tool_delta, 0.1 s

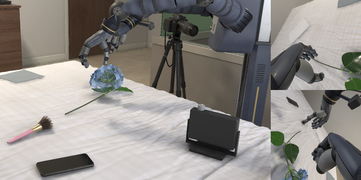R -91 354 1589, -37 92 -12, -46 -30 -84, 0, tips 21 44 80, 17 47 124, 6 43 74, -10 40 66, -23 39 60. L -138 367 1419, 10 99 1, 99 -10 7, 55, tips 15 -12 124, 21 -82 125, 4 -82 125, -12 -82 122, -27 -84 109. Camera 547, 1 31 95, 100 -5 0

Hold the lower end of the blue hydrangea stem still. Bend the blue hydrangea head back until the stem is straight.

R513519508495499491500t501500500i499501501m500500500r500500500l500500500 L501486517499500499500t500500500i500500500r500500500
